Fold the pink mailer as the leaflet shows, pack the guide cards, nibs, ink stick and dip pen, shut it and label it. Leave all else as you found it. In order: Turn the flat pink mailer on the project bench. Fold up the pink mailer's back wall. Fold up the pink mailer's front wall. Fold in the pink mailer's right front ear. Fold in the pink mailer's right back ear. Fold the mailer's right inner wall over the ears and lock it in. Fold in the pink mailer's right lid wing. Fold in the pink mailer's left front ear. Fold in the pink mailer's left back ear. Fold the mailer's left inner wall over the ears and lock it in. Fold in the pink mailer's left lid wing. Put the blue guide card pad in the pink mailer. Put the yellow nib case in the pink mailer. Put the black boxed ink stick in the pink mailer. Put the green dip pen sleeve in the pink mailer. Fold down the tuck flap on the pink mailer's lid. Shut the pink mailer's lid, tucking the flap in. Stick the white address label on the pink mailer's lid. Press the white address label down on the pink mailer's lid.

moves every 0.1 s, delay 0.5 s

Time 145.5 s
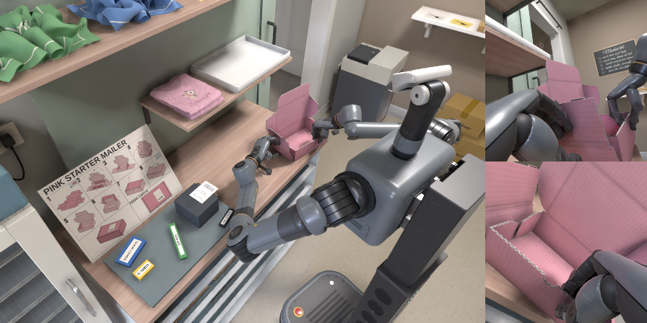C544 R586751543497600503430496571000t517538623i524552624m506552624r487550621e693707504 L538744519563559550495568427030t517476624i526430624m506430624r485429621e503720392

L510508511509511511500
L511509510507511513500i500498500
L511509507501508514500
L510509504494504515500m500498502
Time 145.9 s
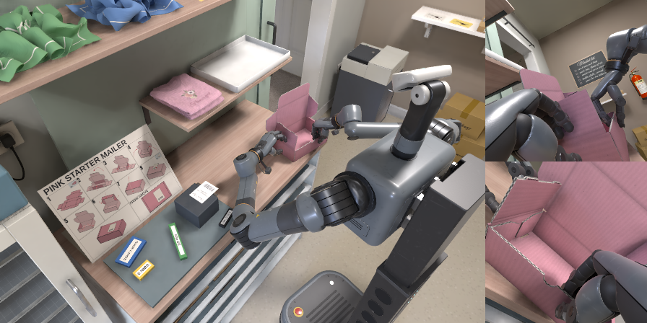C544 R586751543497600503430496571000t517539623i524552624m506552624r487550621e693707504 L544745526563560550473576441029t517476624i526431625m506430624r485429621e506721403

L506507502490502515500i500501500
L505506501489501515500i500501500m500500501
L506506500488500515500m500501501
L506506500488500515500
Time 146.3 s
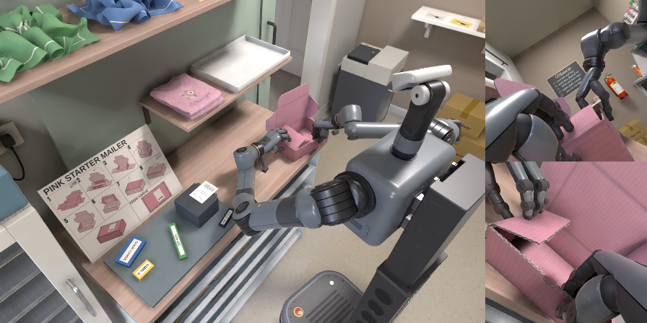C544 R586751543497600503430496571000t516538623i524552624m506552624r487550621e693706504 L548747530560564548452577458029t517476624i526430625m506431623r485429621e508719414

L506507500488500514500m500501500
L506507500488500514500
L506507500488500515500
Rt505528487i498481490 L506507499489500515500m500501500
